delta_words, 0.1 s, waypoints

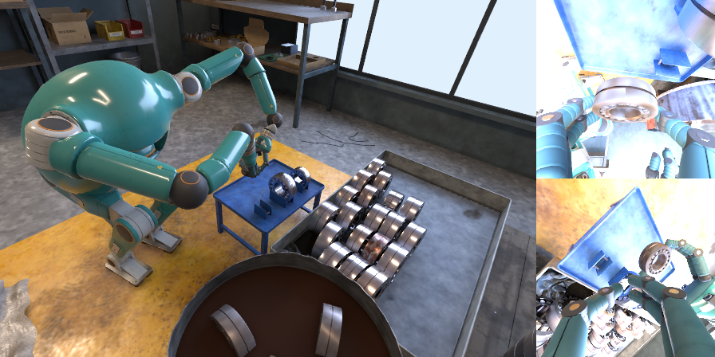R -26 638 901, 14 90 42, -19 -39 90, 6, tips 0 -12 145, 12 11 147, -12 11 147. L -42 700 1006, -42 71 -57, 81 1 -58, 71, tips 0 44 145, 12 -45 146, -12 -42 147. Base. Camera 1114, 3 60 80, 100 -5 0

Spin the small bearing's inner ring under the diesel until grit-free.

R left 35 up 7 away 9 tipnear 12 ccw 8 tipleft 2 open 1t500500500i500500500m500500500 L left 29 up 8 near 40 cw 7 close 14t500454484i500540491m500538490 B500500500
